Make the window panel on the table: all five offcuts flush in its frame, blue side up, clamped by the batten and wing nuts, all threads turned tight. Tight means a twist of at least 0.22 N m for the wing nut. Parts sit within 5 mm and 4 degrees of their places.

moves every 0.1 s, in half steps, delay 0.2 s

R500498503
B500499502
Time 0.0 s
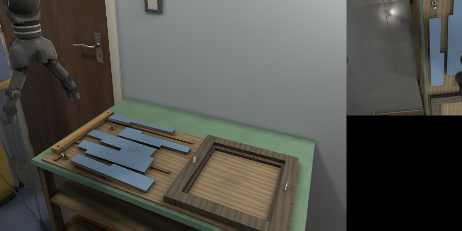C528 R415588426500600500560500580152t500408677i515590678m485590678e324473372

B501495506
B503490511
B504486517
B506481523
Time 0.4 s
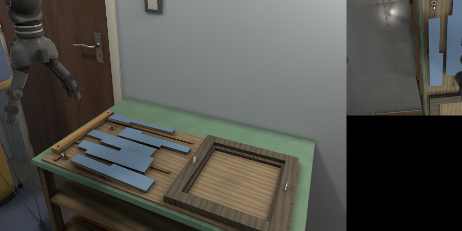C528 R416588427500600500559500581152t500408677i515590678m485590678e325473371

B507477528
B508473533
B510468539
B512464543
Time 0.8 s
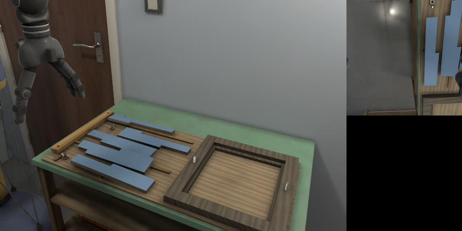C528 R420588429500600500552500585152t500408677i515590678m485590678e333474367

R499498501 B513461548
B514457553
B515454556
B516450560
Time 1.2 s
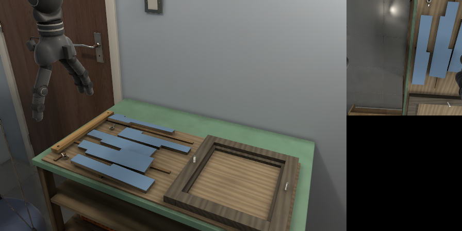C528 R428588434500600500540500592152t500408677i515590678m485590678e348474361

B517448563
B518446566
B519445568
B520443570
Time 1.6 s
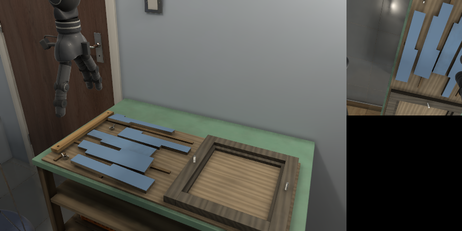C528 R436588441500600500522500597152t500408677i515590678m485590678e371474355

B520442571
B520441572
B520441573
B521441573
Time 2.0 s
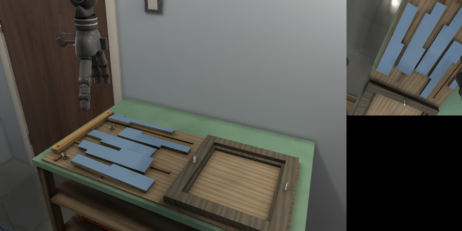C528 R444588453500600500501500600152t500408677i515590678m485590678e399474355

B521441572
B520441572
B520441572
B519444569
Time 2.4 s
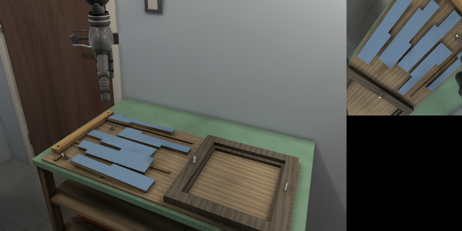C528 R449588465500600500479500598152t500408677i515590678m485590678e427473360

B518446567
B518446566
B517449562
B516453557
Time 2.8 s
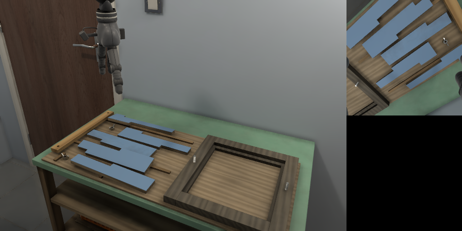C528 R451588479500600500459500591152t500408677i515590678m485590678e452473371

B515455555
B514458551
B512462546
B511466541
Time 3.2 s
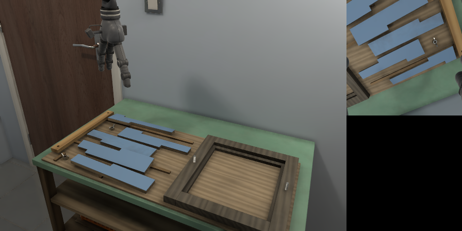C528 R451588489500600500443500582152t500408677i515590678m485590678e472473384

B509470537
B508474532
B507478526
B505483521
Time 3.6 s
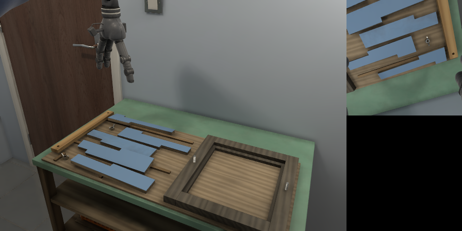C528 R450588497500600500434500575152t500408677i515590678m485590678e484473395

B503488515
B502492509
hold
hold
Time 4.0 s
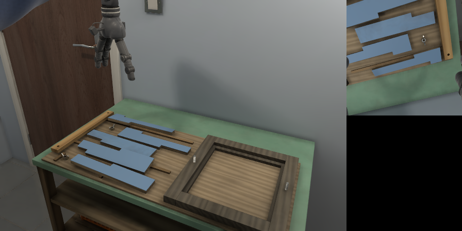C528 R449588500500600500430500571152t500408677i515590678m485590678e489473402

hold
R508520500
R520544499500498500500
R531568499499492499500
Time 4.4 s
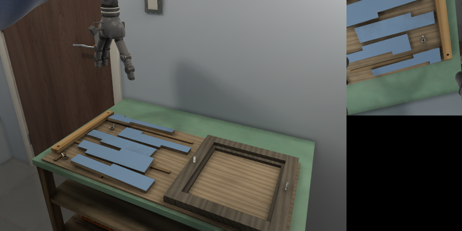C528 R449588501500600500429500571152t500408677i515590678m485590678e490473402

R537582502497486497500e513540521
R538592503497482494500e508542529
R537592502497478492500e507544531
R531596499497476492500e505550535
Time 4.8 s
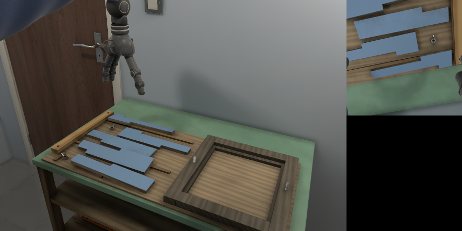C528 R457605501501600498424502565152t500408677i515590678m485590678e493481405

R528596499497476492500e503550538
R520600499497476492500e501552540
R511598500498480493500e501556540
R504584501498488496500e502554532
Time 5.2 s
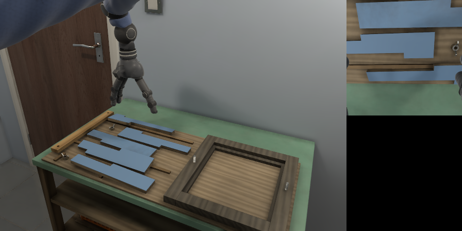C528 R465627501507600496414508551152t500408677i515590678m485590678e494490412

R500566500500494497500e504546523
R497536497
hold
hold
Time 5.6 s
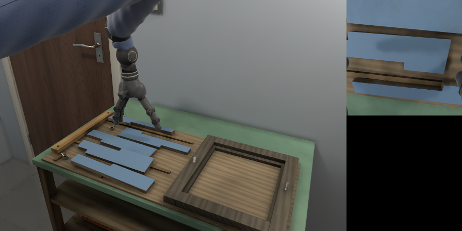C528 R466644501510599495411511543152t500408677i515590678m485590678e494501419

hold
hold
hold
R496496502
hold
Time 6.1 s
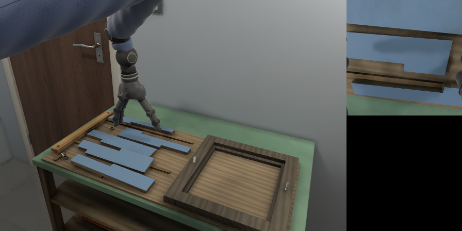C528 R466644501510599495411511543152t500408677i515590678m485590678e494502419

hold
hold
R497512500
R497524500
R497530500
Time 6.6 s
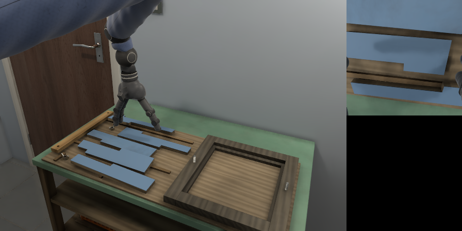C528 R466644501510599495411511543152t500408677i515590678m485590678e494501419

R497528500
R497524500
R497516500
R501506499
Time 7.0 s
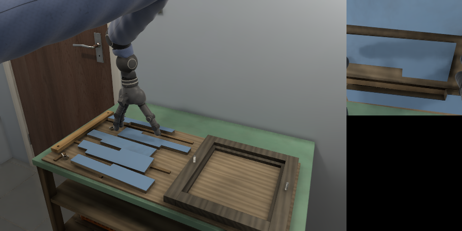C528 R466650501510599495411511543152t500408677i515590678m485590678e495506421

R503498497
R507496496
R511496494e503498494
R515498492
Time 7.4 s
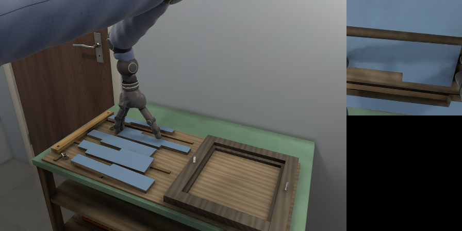C528 R467653500510599495411511543152t500408677i515590678m485590678e496508421

R514498491
R514498491
R512498493
R508498494
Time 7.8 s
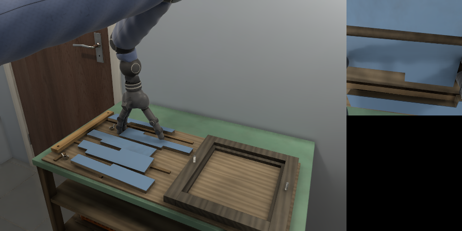C528 R470653499510599495411511543152t500408677i515591678m485591678e497507419

hold
R496496502
R492496503
R493490502
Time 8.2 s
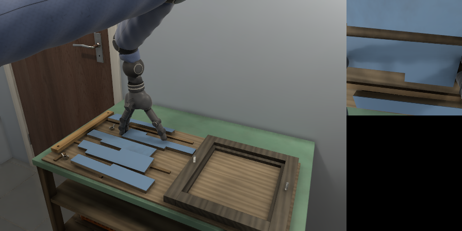C528 R472653498510599495411511543152t500408677i515591678m485591678e498507417

R496482502
R497472500
R497466500
R497464500e496478496
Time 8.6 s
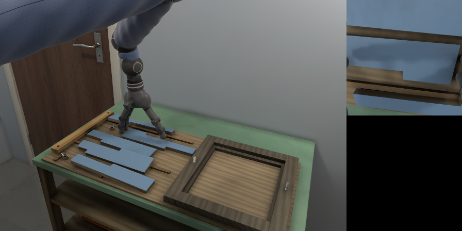C528 R471651498510599495411511543152t500408677i515591678m485591678e497506417

R497466500
R497478500
R497492500
hold
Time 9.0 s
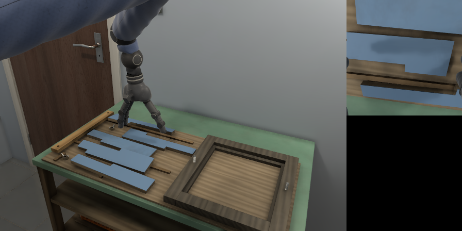C528 R471644498510599495411511543152t500408677i515591678m485591678e496501416

hold
R497488500t500504500i500495500m500495500
R496480499t500512500i500488500m500488500
R494478495i500488500m500488500
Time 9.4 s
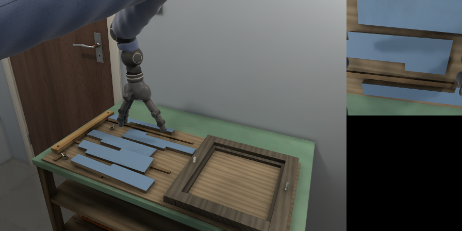C528 R471644498510599495411511543152t500408677i515591678m485591678e496501415

R491478489500502500500t500510500i500489500m500489500
R488480483500504500500t500507500i500489500m500489500
R485484475500508500500t500506500i500489500m500489500
R481488471499512501500t500506500i500489500m500489500
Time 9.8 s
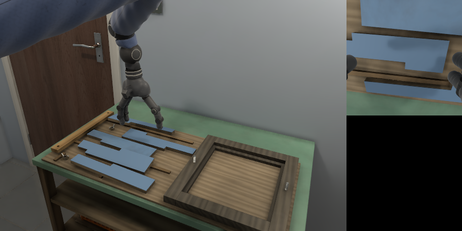C528 R470640497510599495411511544134t500421677i515577678m485577678e497498414

R478490468499518501500t500506500i500489500m500489500
R476492464499528501500t500507500i500489500m500489500e512504481
R476494464500534503500t500508500i500489500m500489500e513506477
R478496465500536503500t500509500i500489500m500489500
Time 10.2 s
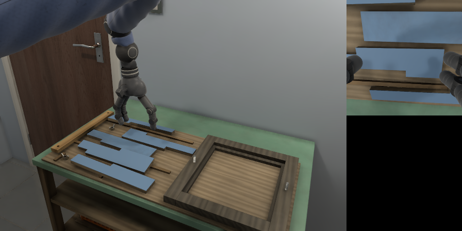C528 R467637491509599494415510552112t500429677i515563678m485563678e498497410

R478498465500538503500t500509500i500488500m500488500
R479496467500538503500t500509500i500488500m500488500
R478498468500536503500t500509500i500488500m500488500
R479498467500536503500t500509500i500489500m500489500e519514471
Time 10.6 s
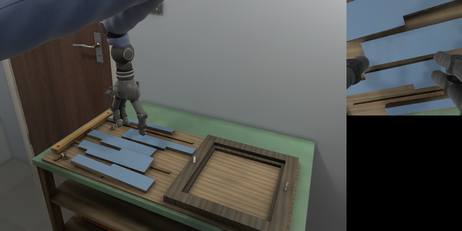C528 R462637483505600493432509573089t500439677i515550678m485550678e502499404

R478498465502538504500t500509500i500495500m500495500e517514470
R478496468503538503500t500511500i500496500m500496500
R479498467501536501500t500512500
R479498467501536501500t500502499i500497499m500497499
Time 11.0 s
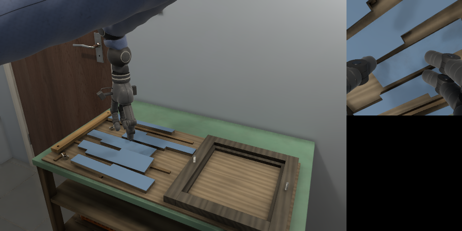C528 R458637476501600493455507589065t500450677i515537678m485537678e505501398

R479498467501538501500t500511497i500490498m500490498
R476498467503536503500t500505499i500497499m500497499e515516467
R478498465503536503500t500514497i500492498m500492498e514512464
R479498467501538501500t500500501i500505501m500505501e516514466
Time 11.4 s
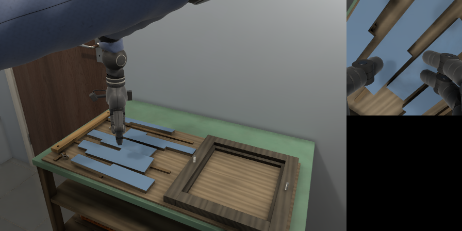C528 R454637468498600495483504598052t500459676i515533678m485533678e509504391

R479498467501538501500e513516468
R476498467501536501500t500495502e515516467
R476498467503536503500e513512463
R476500464503534500500
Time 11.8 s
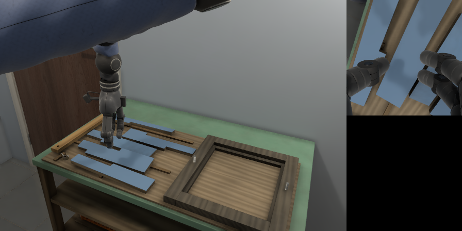C528 R449637461496600498511502599044t500466676i515533678m485533678e512506384

R476500464503530500500
R476502467501522501500
R479504470500516500500
R482508472500510500500
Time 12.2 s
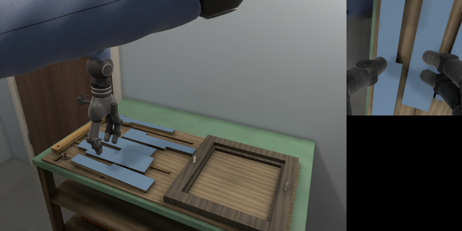C528 R445637453496600502536500593049t500464677i515535678m485535678e514508378

R484510476
R488514486
R491516495
R496510499
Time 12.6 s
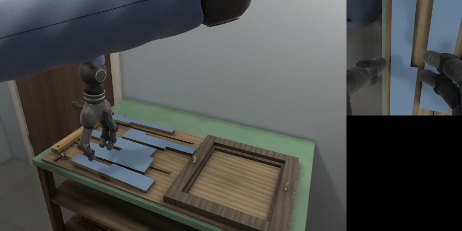C528 R441639447495600502544500590049t500464677i515535678m485535678e515511375

hold
hold
hold
R497518500e500514506
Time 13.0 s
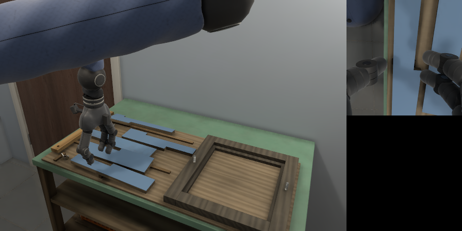C528 R441642447495600502543500590049t500464677i515535678m485535678e515513376

R496540502500502500500e502528513
R496546502
R497542500501500499500
R497532500
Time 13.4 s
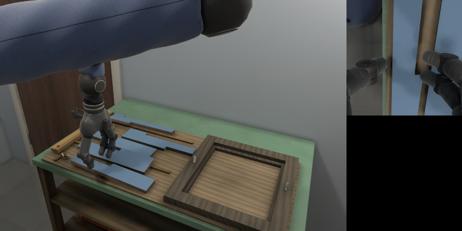C528 R440648447495600502544501590049t500464677i515535678m485535678e516515378

R497522500
R496510499
hold
R497498500
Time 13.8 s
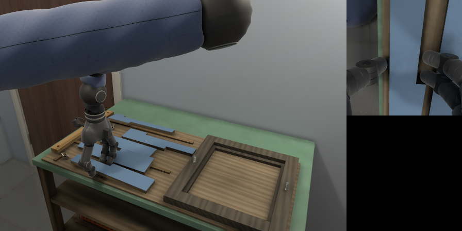C528 R440654447496600502544500590049t500464677i515535678m485535678e516521380

hold
Rt500505500i500496500m500496500
Rt500512500i500488500m500488500
Ri500488500m500488500
Rt500506498i500496499m500496499
Rt500515494i500490496m500490496
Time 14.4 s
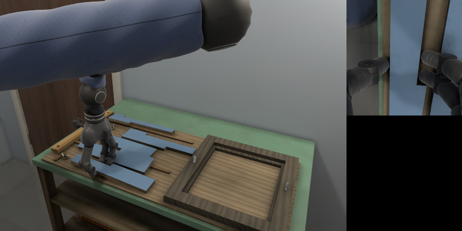C528 R440654447496600503544500590040t500468677i515531678m485531678e516522380

Rt500526489i500482493m500482493
Rt500527489i500480493m500480493
Rt500527489i500478493m500478493
hold
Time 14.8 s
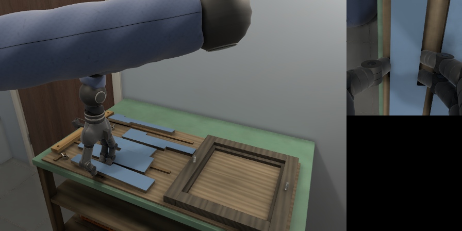C528 R440655447496600503544500590035t500471676i515529678m485529678e516522380

hold
R497476500
R500454500
R510434498e498450468
R527422495499496499500
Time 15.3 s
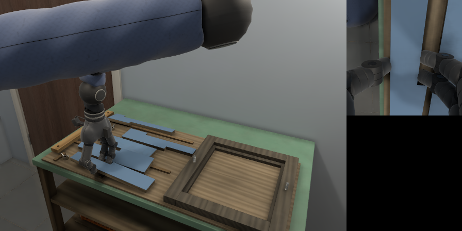C528 R440651447496600503544499590035t500472676i515529678m485529678e516521380

R559430487499486499500
R590452480499476499500
R610474477499466499500e511490395
R614490475499458499500e506496409
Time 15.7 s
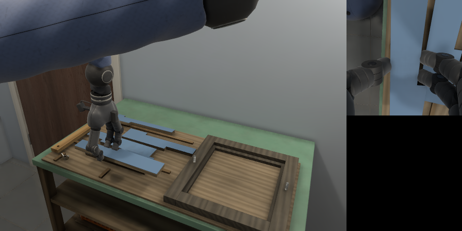C528 R450637445496600502537499593035t500472676i515529678m485529678e516510369

R614496475500452497500e503500418
R612498477500448497500e502504428
R612496477498448496500e501504438
R614496475500448494500e498502443
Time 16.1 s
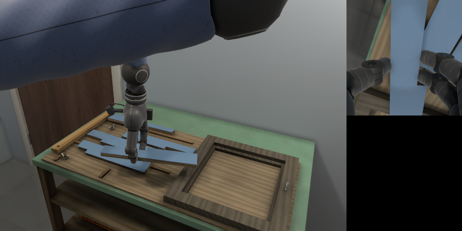C528 R476635439495600501505499600035t500472676i515529678m485529678e518509348

R612496477501448496500e497502451
R614498475501448496500e497502456
R615496477501446496500e497502465
R614496475501446496500e496502472
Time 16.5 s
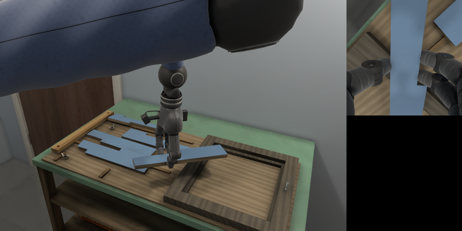C528 R501635434496600500466499594035t500472676i515529678m485529678e517509335

R614498475501448496500e497500480
R615496477501448496500e498500484
R614494478501450496500e502514489
R615496477501454496500e505528489
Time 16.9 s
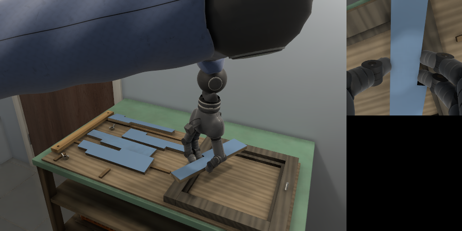C528 R527636428497600500432498573035t500472676i515529678m485529678e516509328

R611500475501464496500
R607502477501474496500
R591510482501484496500
R570518486501492496500
